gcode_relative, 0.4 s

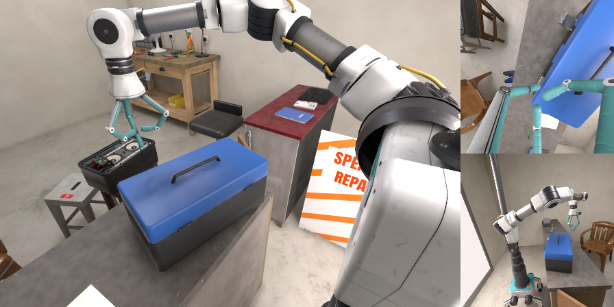R 624 -32 250, 2 -1 -100, -96 28 -2, 9, tips 0 1 200, 14 8 146, -14 8 146. Base. Camera 97 286 584, 47 -69 -55, -83 -56 -1

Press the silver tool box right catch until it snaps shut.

G91 G1 X-4.8 Y-5.7 Z41.6 A0.0 B0.2 C0.0 S8.9
